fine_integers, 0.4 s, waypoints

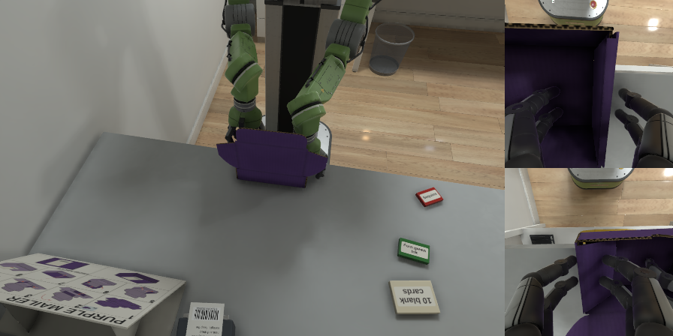R 507 -89 862, 11 0 -99, -1 100 0, 36, tips 19 -25 146, 18 27 147, -18 24 147, -18 -25 147. L 537 89 820, 0 5 -100, -2 100 5, 86, tips 18 51 146, 18 -51 146, -18 -49 146, -18 50 146. Base. Camera 1117 85 1643, -55 -14 -82, -20 98 -3
50656,-8862,86174,-123,30311,25,3600,1851,-2459,14634,1842,2742,14702,-1842,2374,14667,-1842,-2547,14687,53682,8882,81984,289,-31377,-737,8602,1811,5105,14635,1842,-5097,14624,-1842,-4934,14650,-1842,5021,14634,0,0,0

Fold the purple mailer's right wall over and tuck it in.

50142,-9148,85310,-280,30673,694,2063,1851,-1943,14534,1842,1745,14502,-1842,1502,14470,-1842,-1594,14440,53534,8946,81640,251,-31286,-951,8624,1814,5107,14633,1842,-5110,14653,-1842,-5197,14698,-1842,5063,14619,0,0,0
